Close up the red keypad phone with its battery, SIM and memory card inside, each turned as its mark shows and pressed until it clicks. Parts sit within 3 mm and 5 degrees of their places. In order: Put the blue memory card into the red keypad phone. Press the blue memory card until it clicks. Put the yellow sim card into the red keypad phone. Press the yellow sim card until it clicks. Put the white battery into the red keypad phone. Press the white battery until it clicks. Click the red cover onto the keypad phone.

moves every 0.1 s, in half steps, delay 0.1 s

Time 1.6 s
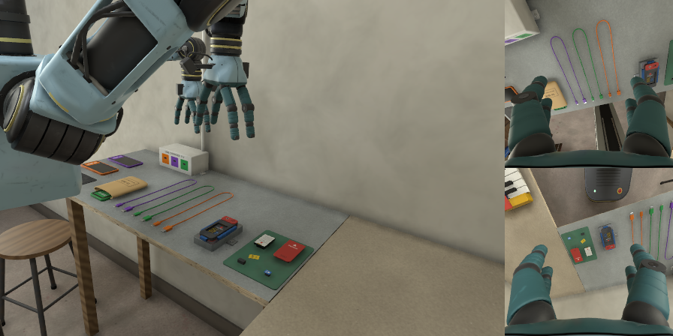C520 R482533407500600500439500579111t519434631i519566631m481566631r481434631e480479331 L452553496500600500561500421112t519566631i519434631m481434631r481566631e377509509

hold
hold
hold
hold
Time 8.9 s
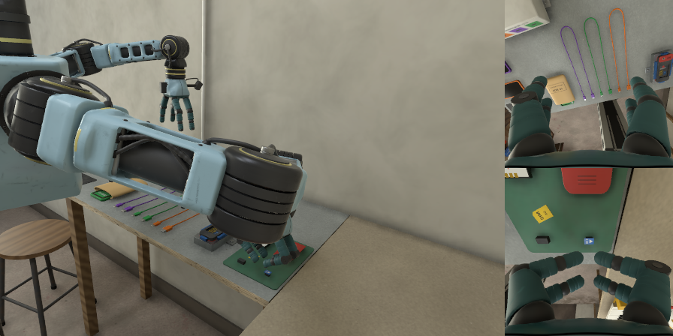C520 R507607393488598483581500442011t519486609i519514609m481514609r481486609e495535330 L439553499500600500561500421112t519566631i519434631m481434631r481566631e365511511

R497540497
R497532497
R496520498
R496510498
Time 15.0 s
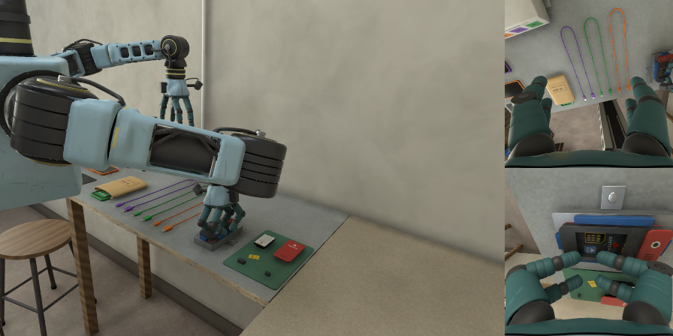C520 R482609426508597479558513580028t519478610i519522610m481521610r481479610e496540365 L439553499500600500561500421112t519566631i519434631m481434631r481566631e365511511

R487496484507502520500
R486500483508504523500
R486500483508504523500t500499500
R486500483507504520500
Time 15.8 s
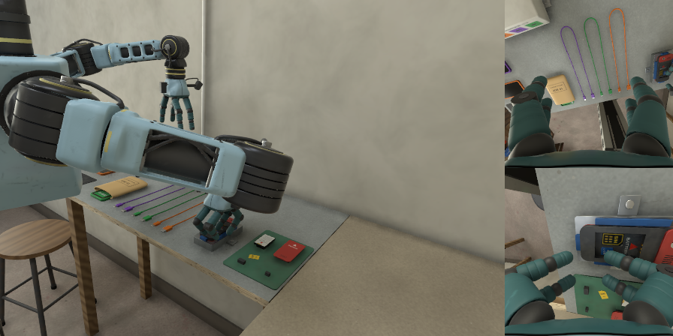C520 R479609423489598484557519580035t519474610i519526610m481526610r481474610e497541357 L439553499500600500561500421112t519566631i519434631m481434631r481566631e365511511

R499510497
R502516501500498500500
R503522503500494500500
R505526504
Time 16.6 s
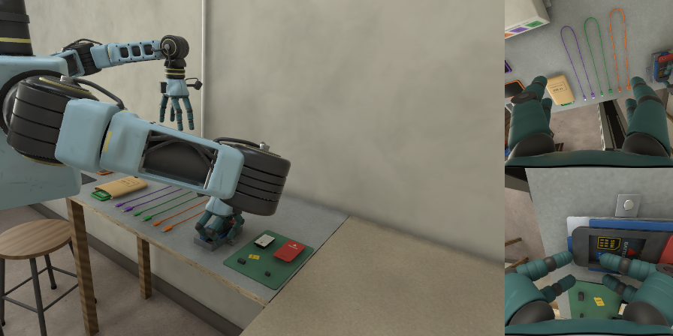C520 R479613424489598485555518581030t519474611i519520604m481526610r481474610e497543358 L439553499500600500561500421112t519566631i519434631m481434631r481566631e365511511

Ri500511510
Ri500512511
R498516495i500514512
R498512495i500503509m500497499r500504499
R498498495i500500506
R500480496496500498500i500500505m500497499
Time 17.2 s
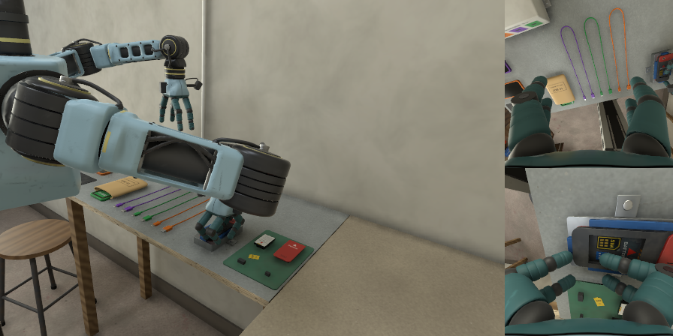C520 R479613424489598486555518582029t519473611i519519605m481525610r481476610e497543358 L439553499500600500561500421112t519566631i519434631m481434631r481566631e365511511

R503458493496510494500i500500504m500494499r500505499
R512442488496526489500i500503503m500497500r500503500
R529446473494550482500t500504498i500497498m500495497r500505497
R550458459492570477500t500508495i500491494m500491494r500509494
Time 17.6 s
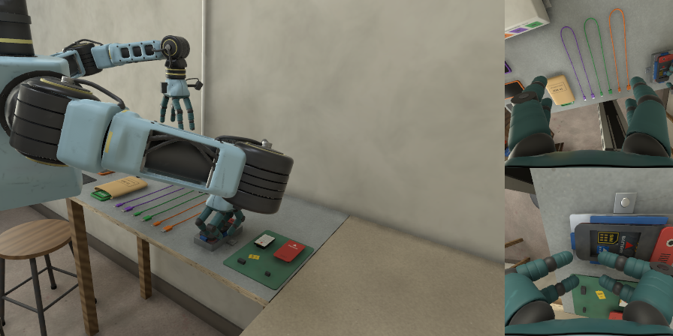C520 R480608423490598485559518579028t519474610i519518609m481520609r481480609e497541357 L439553499500600500561500421112t519566631i519434631m481434631r481566631e365511511

R563476449488586473500t500504499i500499500m500498500r500502500
R569486445482596471500t500504501i500502502
R571492446477602473500t500501501i500501502m500499502r500500502
R570498449473604476500t500506497i500493496m500492496r500508496
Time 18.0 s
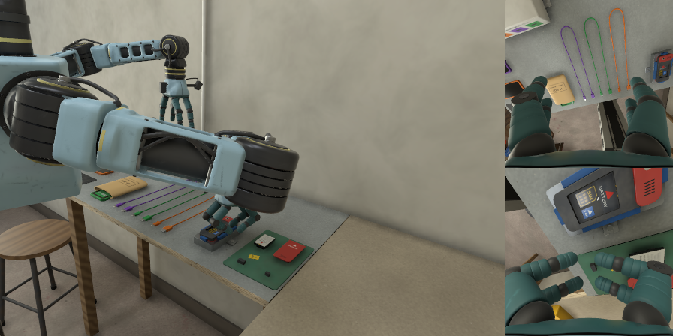C520 R489603417496598482587512548019t519480608i519515607m481516608r481484607e498538351 L439553499500600500561500421112t519566631i519434631m481434631r481566631e365511511

R561514454474596480500t500502500i500499500m500498500r500502500
R551530463475584483500i500503502m500504502r500497502
R533540475481560489500m500506503
R519540486488538493500i500504502
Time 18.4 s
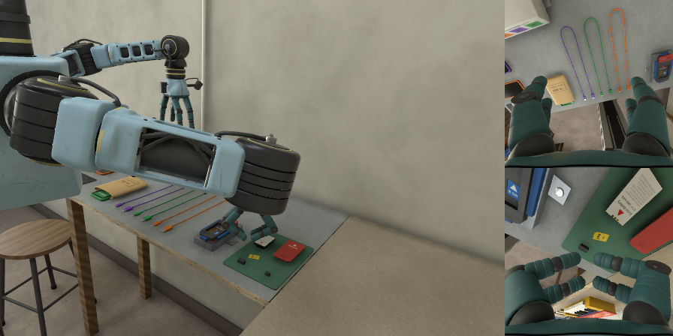C520 R499604409495596471600504496014t519483608i519514607m481514607r481487607e498538350 L439553499500600500561500421112t519566631i519434631m481434631r481566631e365511511

R507532494
R501522498497508497500
R499512497
hold
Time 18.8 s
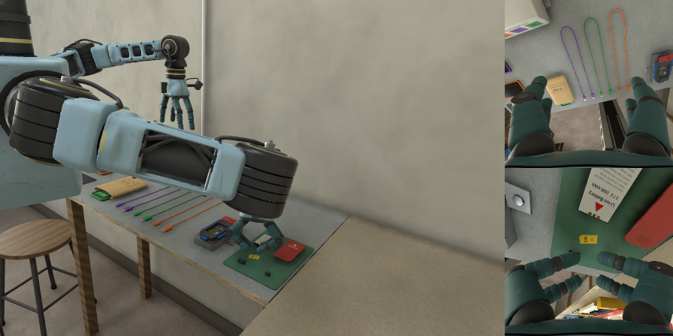C520 R502610408493594467598500479018t519483609i519517609m481518609r481483609e498540352 L439553499500600500561500421112t519566631i519434631m481434631r481566631e365511511

hold
hold
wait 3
R498514499507500499500
R496528498514500497500
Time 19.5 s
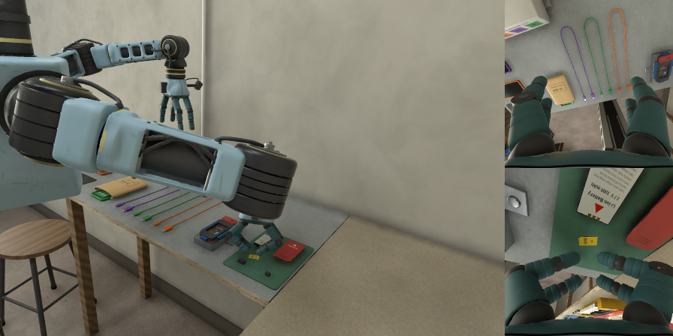C520 R502611408493594467598500479018t519483609i519517609m481518609r481483609e498540352 L439553499500600500561500421112t519566631i519434631m481434631r481566631e365511511

R496534498
R496528498
R498518499504500500500
hold
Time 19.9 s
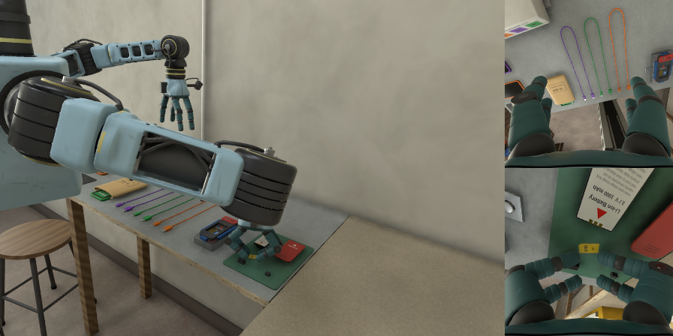C520 R501615408494596472598500479018t519483609i519517609m481518609r481483609e497542350 L439553499500600500561500421112t519566631i519434631m481434631r481566631e365511511

hold
hold
Rt500505500i500495500m500495500r500505500
hold
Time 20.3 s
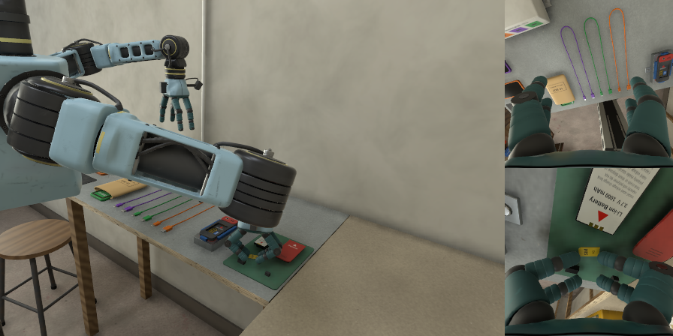C520 R501616408494596473598500479018t519483609i519517609m481518609r481483609e497542349 L439553499500600500561500421112t519566631i519434631m481434631r481566631e365511511

Rm500495500r500505500
Rt500499500i500500501m500495500r500505500
R499502497500500500500m500495500r500505500
Rm500495500r500505500
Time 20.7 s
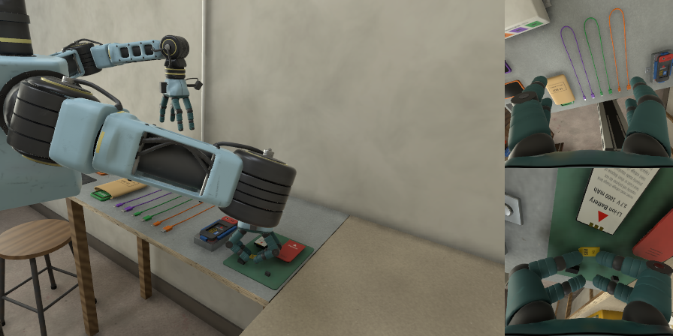C520 R501616408494596473598500479014t519485609i519516609m481512609r481488609e497542349 L439553499500600500561500421112t519566631i519434631m481434631r481566631e365511511

Rm500495500r500505500
Ri500501500m500495500r500504500
Rt500501500i500498499m500499499r500501499
Rt500503499i500495498m500497497r500503497
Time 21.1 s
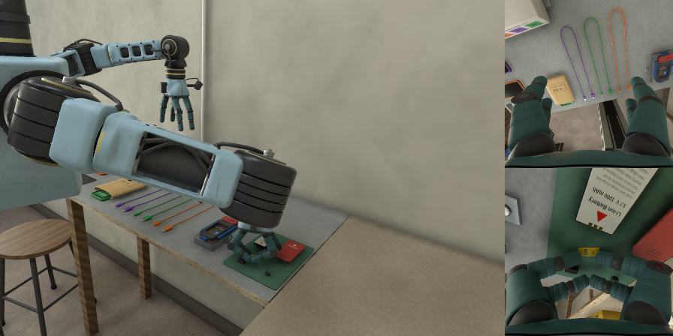C520 R501616408494596474598500479014t519485609i519515609m481507610r481493610e497542349 L439553499500600500561500421112t519566631i519434631m481434631r481566631e365511511

R498498499
R498486499500502500500
R496470500500506500500
R490454502500524500500i500496498m500498499
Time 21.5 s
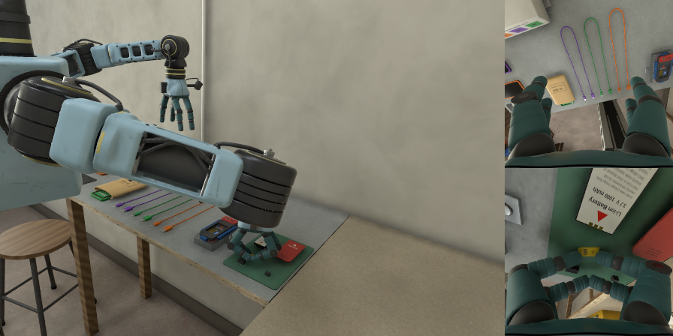C520 R501615408494596474598500478014t519485609i519515609m481506608r481494608e497542349 L439553499500600500561500421112t519566631i519434631m481434631r481566631e365511511

R482444507498544499500t500502499i500497498m500499499r500501499
R468440519499570497500
R452444532497590497500
R440456544497604497500e501498513
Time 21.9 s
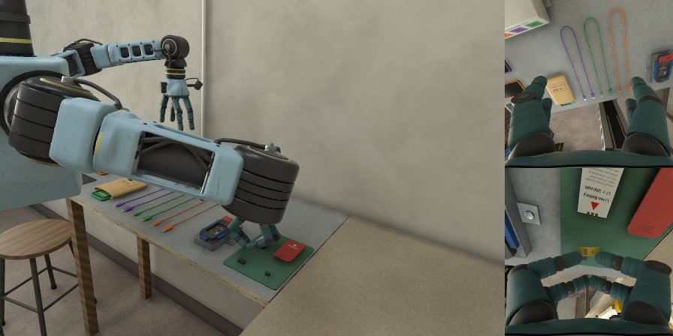C520 R498607410488596476589499455014t519485609i519515609m481507608r481494608e498540348 L439553499500600500561500421112t519566631i519434631m481434631r481566631e365511511

R432470551496610498500e499504517
R433484556496612498500i500496498r500502499e498506519
R434490559496614498500t500503498m500498498r500502498
R435494559496614498500i500495497r500503498
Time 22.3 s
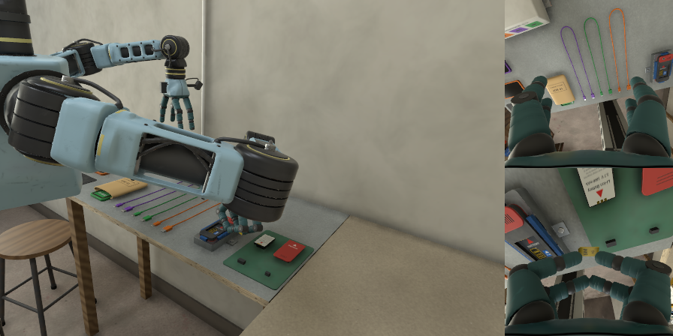C520 R488603418478596484550497414014t519485609i519515609m481507608r481494608e498540350 L439553499500600500561500421112t519566631i519434631m481434631r481566631e365511511

R437496560497614501500m500497498
R438498563497614501500
R440502564497614501500
R445510561497606501500
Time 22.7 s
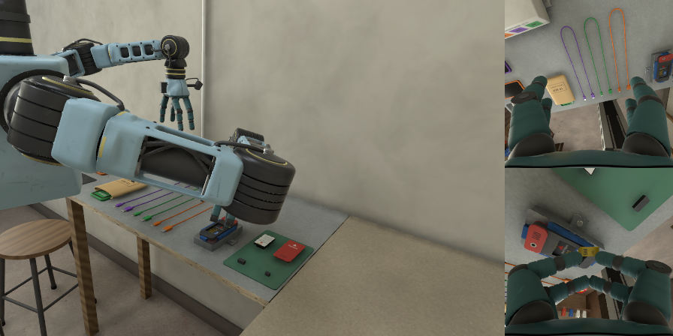C520 R478602428473596497492495400014t519485609i519515609m481506608r481494608e497542352 L439553499500600500561500421112t519566631i519434631m481434631r481566631e365511511

R452518556499592502500
R464526539499568502500
R477528523499544502500
R489526511
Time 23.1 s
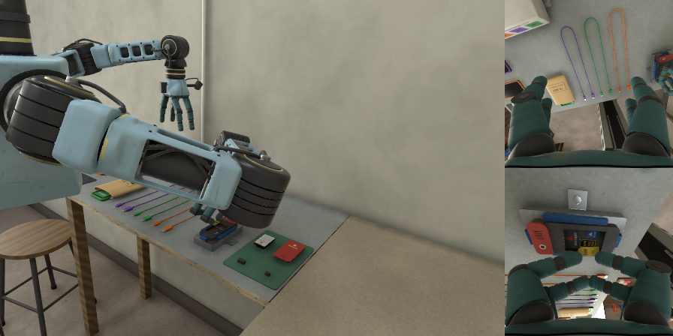C520 R471605436474596509448494415014t519485609i519515609m481506608r481494608e496545355 L439553499500600500561500421112t519566631i519434631m481434631r481566631e365511511

R496520505m500498499r500502499
R497512501502504501500t500502499i500497498m500499500r500501500
hold
Rm500499499r500501499
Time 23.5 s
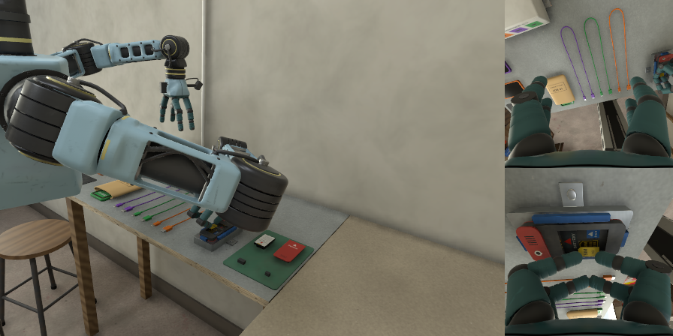C520 R470608437474596511442493419014t519485609i519515609m481507608r481494609e495547356 L439553499500600500561500421112t519566631i519434631m481434631r481566631e365511511

R499500497
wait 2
R502504496
R502508494498502499500
R502510494
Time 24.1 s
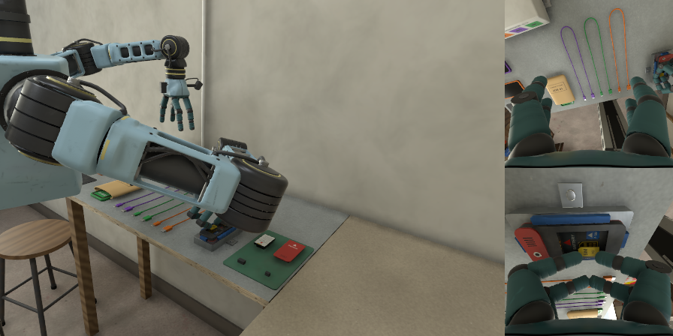C520 R471609437474596511442493419014t519485609i519515609m481507608r481494608e495548356 L439553499500600500561500421112t519566631i519434631m481434631r481566631e365511511

R500510496
R499506497500500500500
hold
hold
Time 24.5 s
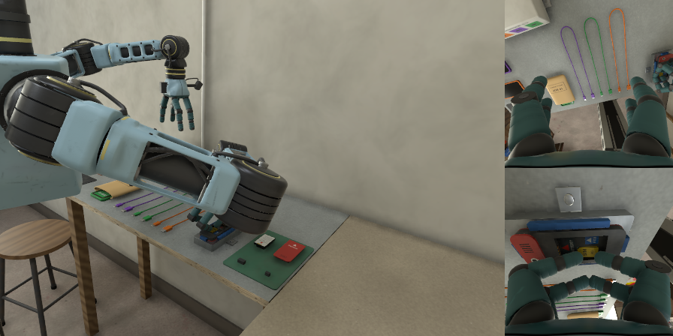C520 R471610437474596510441493419011t519486608i519514609m481507608r481494608e495548356 L439553499500600500561500421112t519566631i519434631m481434631r481566631e365511511

Rt500501500r500502499
Ri500499500m500498499
Rt500501500i500499500
Ri500498500m500497499r500503499
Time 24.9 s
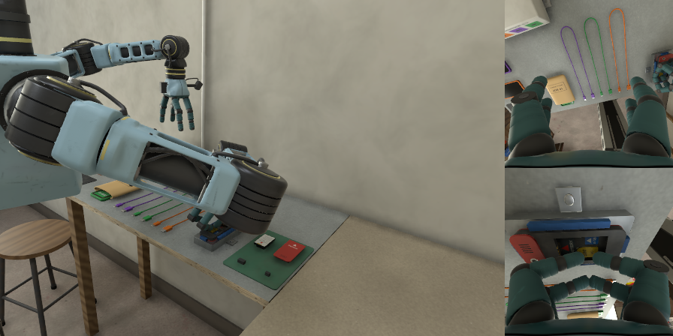C520 R471610437474596510442493419008t519487608i519512608m481507608r481494608e495548355 L439553499500600500561500421112t519566631i519434631m481434631r481566631e365511511

Rt500501499i500498499m500497498r500503498
Rt500502499i500498499m500496498r500504498
Rt500504502i500497502m500498501r500502501
Rt500498502i500504502m500504501r500495501
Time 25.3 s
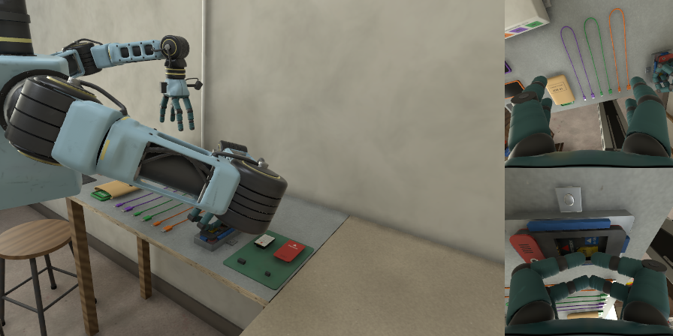C520 R471610437474596510442493419005t519489607i519510607m481506608r481494609e495548355 L439553499500600500561500421112t519566631i519434631m481434631r481566631e365511511

Rt500493501i500508502m500511500r500488500
R499498497t500491500
R499496497t500492500
Ri500503500r500497500
